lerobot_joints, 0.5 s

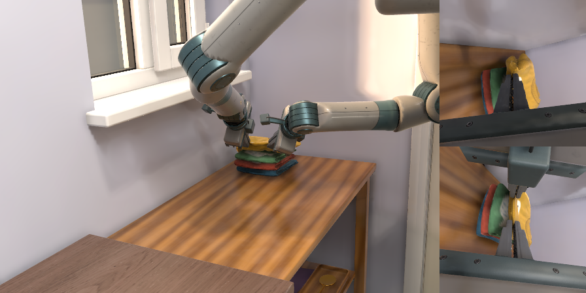R joints -8 3 -31 101 -62 -79 17, 487 -231 881, 61 -62 -48, 0 -62 79, 5. L joints 51 6 -99 69 -128 14 -96, 578 -231 878, 24 -76 -60, 1 -62 79, 3. Torso joints 942. Base. Camera -98 1093 1285, 48 -83 -27, -87 -49 -5
{"right_j1.pos": -8.2, "right_j2.pos": 3.1, "right_j3.pos": -31.1, "right_j4.pos": 100.5, "right_j5.pos": -61.8, "right_j6.pos": -79.1, "right_j7.pos": 17.5, "right_grip.pos": 4, "left_j1.pos": 51.1, "left_j2.pos": 5.6, "left_j3.pos": -98.7, "left_j4.pos": 68.8, "left_j5.pos": -128.2, "left_j6.pos": 13.6, "left_j7.pos": -96.1, "left_grip.pos": 2, "t1.pos": 942.0, "forward.pos": 0.0, "left.pos": 0.0, "turn_left.pos": 0.0}

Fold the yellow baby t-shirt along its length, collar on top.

{"right_j1.pos": -8.0, "right_j2.pos": 1.5, "right_j3.pos": -31.7, "right_j4.pos": 97.7, "right_j5.pos": -62.5, "right_j6.pos": -78.4, "right_j7.pos": 19.9, "right_grip.pos": 2, "left_j1.pos": 50.6, "left_j2.pos": 6.8, "left_j3.pos": -99.3, "left_j4.pos": 68.9, "left_j5.pos": -128.5, "left_j6.pos": 13.4, "left_j7.pos": -96.7, "left_grip.pos": 2, "t1.pos": 942.0, "forward.pos": 0.0, "left.pos": 0.0, "turn_left.pos": 0.0}
